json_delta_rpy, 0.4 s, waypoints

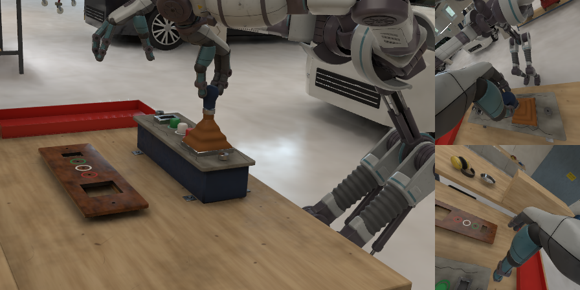R 822 -17 290, 0 0 -100, 100 0 0, 119, tips 21 -14 152, 30 130 154, 6 130 155. L 655 271 259, 0 2 -100, 80 60 1, 37, tips 20 -29 153, 30 -86 154, 6 -85 154. Base. Camera 1107 1713 606, -30 -90 -31, -95 30 6

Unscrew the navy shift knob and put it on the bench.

{"right": {"position": {"x": -1.1, "y": -0.4, "z": 1.0}, "rotation": {"roll": 0.1, "pitch": -0.1, "yaw": 0.0}}, "left": {"position": {"x": -2.2, "y": -1.5, "z": 1.1}, "rotation": {"roll": -1.0, "pitch": -0.2, "yaw": 50.3}, "grip": 0.18, "thumb": {"thumb_x": 4.0, "thumb_y": -23.2, "thumb_z": -5.7}, "index": {"index_x": -0.5, "index_y": 14.2, "index_z": -3.8}, "middle": {"middle_x": 0.3, "middle_y": 6.1, "middle_z": -2.2}}, "base": {"forward": 0.1, "left": -0.2, "turn_left": 0.0}}
